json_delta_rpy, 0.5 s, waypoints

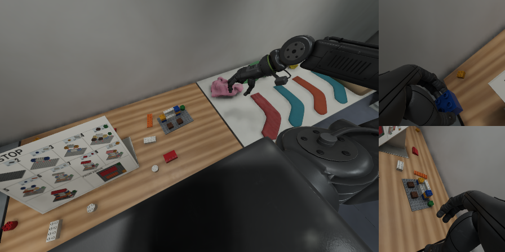R 361 -372 293, 0 0 -100, 77 64 0, 44, tips 13 10 104, 20 67 105, 5 67 105, -8 34 56, -18 33 50. L 520 620 243, -1 -2 -100, -100 -2 1, 26, tips 12 -20 104, 20 -59 105, 5 -59 105, -9 -36 47, -18 -35 43. Base. Camera 112 -29 659, 45 -23 -86, -45 -90 0

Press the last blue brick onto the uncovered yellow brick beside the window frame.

{"right": {"position": {"x": -0.4, "y": -0.6, "z": -0.1}, "thumb": {"thumb_x": 0.1, "thumb_y": -0.3, "thumb_z": 0.0}, "index": {"index_x": 0.2, "index_y": 1.0, "index_z": 0.0}, "middle": {"middle_x": -0.1, "middle_y": 0.6, "middle_z": 0.0}, "little": {"little_x": 0.2, "little_y": 0.0, "little_z": 0.1}}, "left": {"position": {"x": 65.2, "y": -99.7, "z": -9.4}, "rotation": {"roll": 0.8, "pitch": -0.3, "yaw": 0.5}, "grip": 0.14, "thumb": {"thumb_x": 2.4, "thumb_y": -24.1, "thumb_z": -8.1}, "index": {"index_x": -1.4, "index_y": 13.4, "index_z": -3.5}, "middle": {"middle_x": 0.0, "middle_y": 11.0, "middle_z": -3.0}, "ring": {"ring_x": -0.2, "ring_y": -0.2, "ring_z": -0.3}, "little": {"little_x": 0.3, "little_y": 0.0, "little_z": 0.0}}, "base": {"forward": 0.0, "left": 0.2, "turn_left": 0.0}}
